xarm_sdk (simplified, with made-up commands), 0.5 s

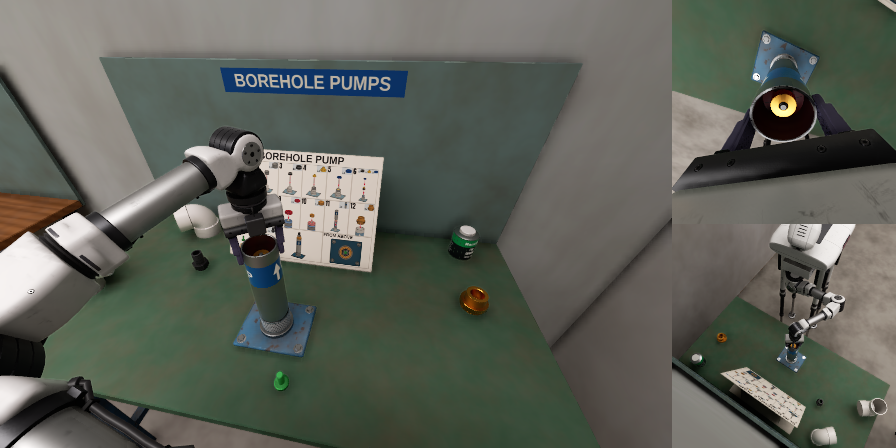R 647 203 277, 0 0 -100, 50 -87 0, 75. Base. Head 5 36. Camera 255 8 647, 81 7 -59, 9 -100 0
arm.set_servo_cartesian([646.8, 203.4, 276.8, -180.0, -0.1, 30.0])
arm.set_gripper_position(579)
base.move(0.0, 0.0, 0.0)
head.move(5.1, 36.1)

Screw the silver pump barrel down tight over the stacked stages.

arm.set_servo_cartesian([651.0, 203.1, 276.6, -179.5, 0.0, -31.8])
arm.set_gripper_position(495)
base.move(0.1, 0.0, 0.0)
